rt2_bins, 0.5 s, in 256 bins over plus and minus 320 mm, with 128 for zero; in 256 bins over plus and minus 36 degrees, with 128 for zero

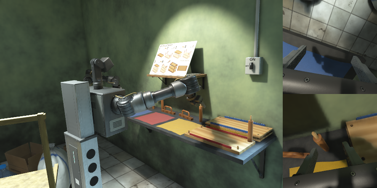R 703 -377 949, 70 -9 -71, -12 -99 0, 61. L 503 385 854, 0 0 -100, 0 100 0, 110. Base. Camera -683 -1139 1368, 69 70 -19, 70 -71 -6

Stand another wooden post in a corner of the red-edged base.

0 134 138 125 128 127 133 114 128 128 128 128 128 128 0 128 128 128
